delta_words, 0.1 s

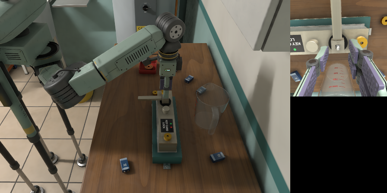R 69 541 618, 0 100 0, 6 0 100, 36. Base. Camera 702, -1 68 73, 100 2 0

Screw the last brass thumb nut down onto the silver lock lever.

R left 6 up 9 away 30 cw 14 B500500500
